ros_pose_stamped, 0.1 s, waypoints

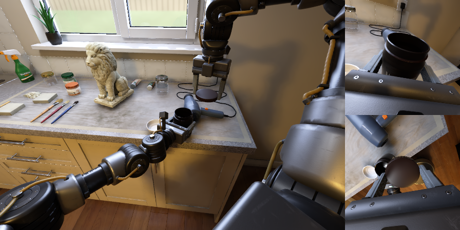R 422 -456 217, 0 0 -100, -92 -39 0, 79. L 488 -412 68, 34 -93 -14, -94 -34 0, 81. Camera 119 -55 478, 63 -50 -59, -62 -78 0
right_pose: {position: {x: 0.4216, y: -0.4557, z: 0.2171}, orientation: {x: -0.834, y: 0.552, z: 0.000, w: 0.000}}
right_gripper: {position: 0.0787}
left_pose: {position: {x: 0.4885, y: -0.4118, z: 0.0685}, orientation: {x: 0.619, y: -0.432, z: 0.538, w: 0.376}}
left_gripper: {position: 0.0807}

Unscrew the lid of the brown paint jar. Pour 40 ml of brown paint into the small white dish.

right_pose: {position: {x: 0.4212, y: -0.4553, z: 0.2176}, orientation: {x: -0.833, y: 0.554, z: 0.000, w: -0.004}}
right_gripper: {position: 0.0693}
left_pose: {position: {x: 0.4881, y: -0.4113, z: 0.0979}, orientation: {x: 0.618, y: -0.433, z: 0.537, w: 0.378}}
left_gripper: {position: 0.0714}
